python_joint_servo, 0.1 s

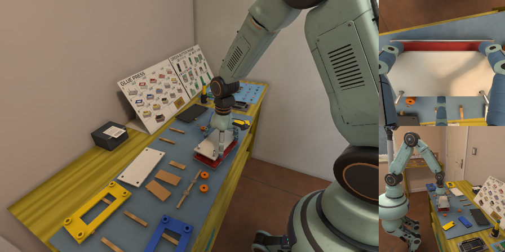R joints 23 19 121 7 32 -80, 352 -162 76, 0 0 -100, 63 78 0, 130, tips 0 -73 148, 62 35 148, -66 37 147. Torso joints 243. Base. Camera 160 396 575, 43 -70 -58, -87 -49 -5
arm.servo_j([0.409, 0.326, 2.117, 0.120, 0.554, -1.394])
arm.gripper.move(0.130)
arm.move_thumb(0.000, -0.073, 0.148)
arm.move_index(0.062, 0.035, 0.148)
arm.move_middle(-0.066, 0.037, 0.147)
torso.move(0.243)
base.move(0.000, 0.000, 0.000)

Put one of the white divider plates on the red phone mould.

arm.servo_j([0.408, 0.339, 2.120, 0.123, 0.537, -1.396])
arm.gripper.move(0.116)
arm.move_thumb(0.000, -0.069, 0.149)
arm.move_index(0.056, 0.034, 0.149)
arm.move_middle(-0.057, 0.031, 0.150)
